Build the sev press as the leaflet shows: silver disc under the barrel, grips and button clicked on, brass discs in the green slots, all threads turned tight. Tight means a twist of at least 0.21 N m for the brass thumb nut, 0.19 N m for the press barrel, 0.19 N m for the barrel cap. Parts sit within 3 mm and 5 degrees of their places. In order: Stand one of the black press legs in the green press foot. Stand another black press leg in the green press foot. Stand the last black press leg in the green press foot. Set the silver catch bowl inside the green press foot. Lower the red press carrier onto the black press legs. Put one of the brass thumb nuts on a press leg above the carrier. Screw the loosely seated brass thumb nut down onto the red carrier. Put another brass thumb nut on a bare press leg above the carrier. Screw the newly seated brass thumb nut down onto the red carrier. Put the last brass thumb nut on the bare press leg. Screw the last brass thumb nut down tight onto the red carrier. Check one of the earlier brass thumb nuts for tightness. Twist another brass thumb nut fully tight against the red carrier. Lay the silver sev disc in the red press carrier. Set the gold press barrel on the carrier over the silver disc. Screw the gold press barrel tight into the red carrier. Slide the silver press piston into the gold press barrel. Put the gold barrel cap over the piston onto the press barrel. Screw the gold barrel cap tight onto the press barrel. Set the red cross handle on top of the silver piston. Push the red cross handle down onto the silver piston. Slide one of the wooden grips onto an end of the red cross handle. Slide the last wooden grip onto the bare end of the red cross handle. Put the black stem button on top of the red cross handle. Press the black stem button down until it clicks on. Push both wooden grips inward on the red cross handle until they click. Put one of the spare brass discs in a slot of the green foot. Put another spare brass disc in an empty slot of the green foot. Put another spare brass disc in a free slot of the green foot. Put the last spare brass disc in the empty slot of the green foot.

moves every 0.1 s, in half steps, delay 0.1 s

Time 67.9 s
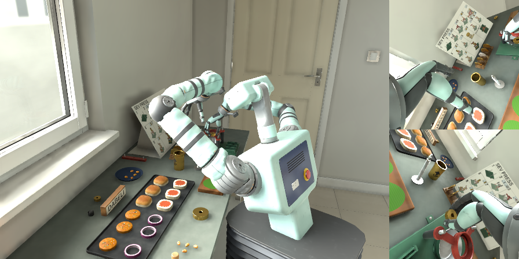C521 R529654632499600500401499484021t512521605i518555605m503554605e622627638 L502614572500600500576500435081t513510603i518411604m503410605e478579495

R527484512501486499500
R513492504500494497500
R506496500
hold
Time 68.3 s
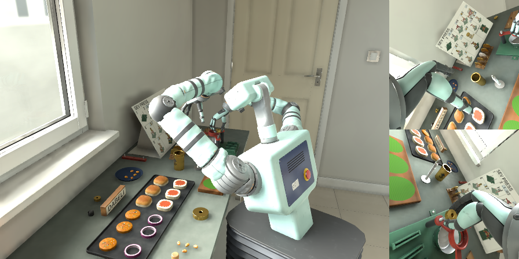C521 R535651635500600500403500475021t512521604i518555605m503554605e627624637 L502614572500600500576500435081t513510603i518411604m503410605e478579495

hold
R501508496503500500500
R501520496506500500500
R501522496
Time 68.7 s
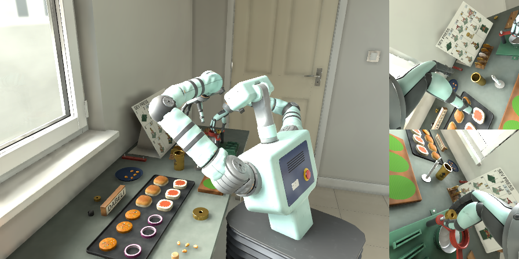C521 R535654635500600502403500475021t512521604i518555605m503554605e628625637 L502614572500600500576500435081t513510603i518411604m503410605e478579495

R500518497
R500516497
R500516497
hold
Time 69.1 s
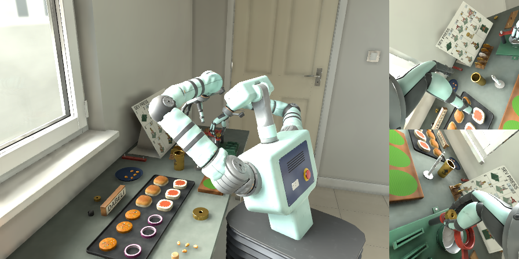C521 R535658635500600502403500475021t512521604i518555605m503554605e628626637 L502614572500600500576500435081t513510603i518411604m503410605e478579495

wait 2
R500500497t501510498i500494499m500498499
Rt500503500i500498500m500499500
Rt500499500i500501500m500501500
Rt500499500i500501500m500501500
R501498499t500498500i500502500m500502500
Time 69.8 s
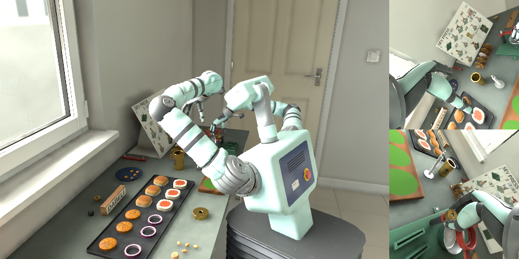C521 R535659634500600502403500475023t512520605i518556605m503555605e628627637 L502614572500600500576500435081t513510603i518411604m503410605e478579495

Rt500498500i500503500m500503500
Rt500495500i500506500m500507500
Rt500494500i500507500m500509500
Ri500506500
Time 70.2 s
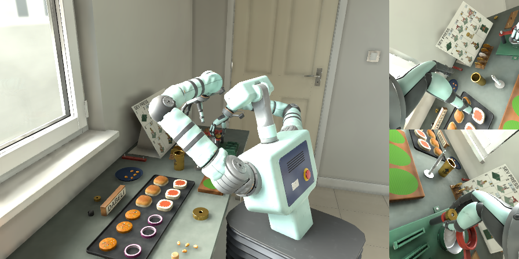C521 R535659635500600502403500475032t512516605i518561605m503560605e629627637 L502614572500600500576500435081t513510603i518411604m503410605e478579495

hold
hold
hold
R500498494
R490498482497500500500
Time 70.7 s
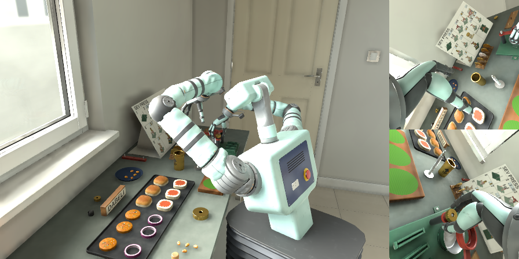C521 R535659635500600502403500475040t512513605i518565605m503566605e629627637 L502614572500600500576500435081t513510603i518411604m503410605e478579495

R478500471496500499500
R472500474497500500500
R471498484t501502500
R470496497
